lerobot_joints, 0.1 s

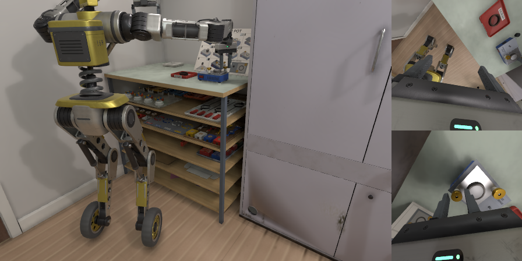R joints 59 78 -54 78 -97 94 -33, 406 -546 930, 0 0 -100, -49 87 0, 36. L joints 125 -13 -83 68 -57 100 -83, 320 -142 1166, 0 0 -100, 20 -98 0, 110. Torso joints 394. Base. Camera -974 -631 1156, 90 17 -41, 18 -98 -3
{"right_j1.pos": 59.2, "right_j2.pos": 78.5, "right_j3.pos": -53.9, "right_j4.pos": 77.6, "right_j5.pos": -97.0, "right_j6.pos": 94.5, "right_j7.pos": -32.5, "right_grip.pos": 33, "left_j1.pos": 124.8, "left_j2.pos": -12.5, "left_j3.pos": -83.4, "left_j4.pos": 68.4, "left_j5.pos": -57.5, "left_j6.pos": 100.2, "left_j7.pos": -82.7, "left_grip.pos": 100, "t1.pos": 394.1, "forward.pos": 0.0, "left.pos": 0.0, "turn_left.pos": 0.0}

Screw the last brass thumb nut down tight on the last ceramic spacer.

{"right_j1.pos": 59.0, "right_j2.pos": 78.6, "right_j3.pos": -53.7, "right_j4.pos": 77.5, "right_j5.pos": -96.5, "right_j6.pos": 94.3, "right_j7.pos": -62.7, "right_grip.pos": 33, "left_j1.pos": 124.8, "left_j2.pos": -12.5, "left_j3.pos": -83.4, "left_j4.pos": 68.4, "left_j5.pos": -57.4, "left_j6.pos": 100.2, "left_j7.pos": -82.7, "left_grip.pos": 100, "t1.pos": 394.1, "forward.pos": 0.1, "left.pos": 0.1, "turn_left.pos": 0.0}
